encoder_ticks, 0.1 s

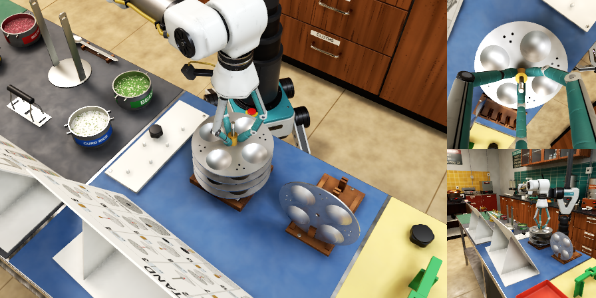R joints 107 47 -94 70 -84 97 74, 642 -300 141, 0 0 -100, -63 78 0, 15, tips 0 -14 199, 12 7 199, -12 6 199. Torso joints 286. Base. Camera 1222 -485 879, -59 17 -79, 28 96 0
3270,2583,973,2842,1089,3153,2886,15,0,-14,199,12,7,199,-12,6,199,286,0,0,2048

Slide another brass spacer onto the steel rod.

3270,2583,973,2841,1089,3153,2886,16,0,-15,199,13,7,199,-13,7,199,285,0,0,2048
